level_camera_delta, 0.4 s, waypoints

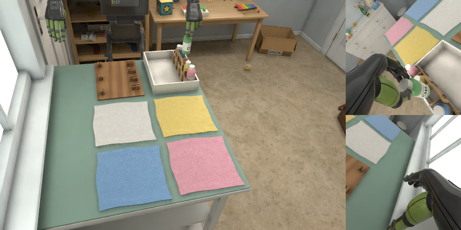R -454 620 1127, 0 100 0, 18 0 -98, 96, tips 15 -12 123, 21 106 124, 4 106 125, -13 107 122, -28 104 102. L 123 633 1236, 0 100 0, -8 0 100, 19, tips 15 -30 124, 24 -64 125, 6 -64 124, -10 -43 56, -22 -42 51. Base. Camera 1682, 5 70 71, 100 -7 0

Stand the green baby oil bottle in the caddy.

R500500500500500500500t500500500 L500575499500500500485t501483495i498509497m500509496r500500500l501501501 B500500500
